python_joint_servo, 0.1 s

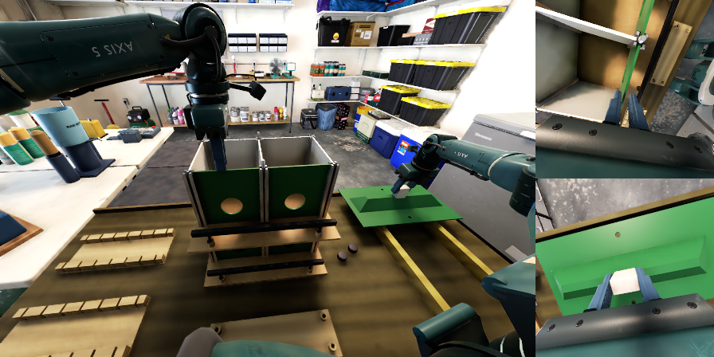R joints 90 70 -106 44 -75 68 -17, 467 -678 129, 20 -4 -98, -20 -98 0, 40. L joints 116 5 -91 72 -65 99 -31, 453 -34 372, 0 0 -100, -98 17 0, 14. Torso joints 489. Base. Head -18 35. Camera 113 -28 562, 78 -25 -58, -30 -95 0
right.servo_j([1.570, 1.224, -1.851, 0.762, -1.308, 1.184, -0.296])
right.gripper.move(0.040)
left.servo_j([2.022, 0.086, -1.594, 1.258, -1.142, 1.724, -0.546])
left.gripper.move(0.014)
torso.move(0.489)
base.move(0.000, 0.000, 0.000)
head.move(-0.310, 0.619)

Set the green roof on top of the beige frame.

right.servo_j([1.704, 1.271, -1.836, 0.871, -1.411, 1.292, -0.215])
right.gripper.move(0.000)
left.servo_j([2.046, 0.193, -1.595, 1.318, -1.130, 1.753, -0.483])
head.move(-0.308, 0.618)
